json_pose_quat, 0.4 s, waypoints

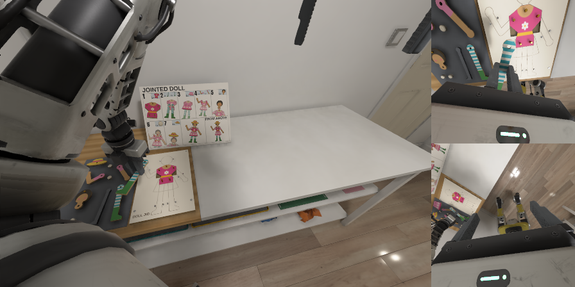R 403 4 1285, 0 0 -100, 0 -100 0, 110. L 273 429 907, 0 0 -100, 35 -94 0, 17. Base. Head 29 41. Camera 114 41 1310, 66 37 -65, 49 -87 0
{"right": {"position": [0.403, 0.004, 1.285], "rotation": [0.000, 1.000, 0.000, 0.000], "gripper": 0.110}, "left": {"position": [0.273, 0.429, 0.907], "rotation": [0.001, -0.985, -0.175, 0.000], "gripper": 0.017}, "base": [0.000, 0.000, 0.000], "head": [0.509, 0.713]}

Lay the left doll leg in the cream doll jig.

{"left": {"position": [0.289, 0.378, 0.856], "rotation": [0.002, -0.948, -0.318, 0.000], "gripper": 0.009}}
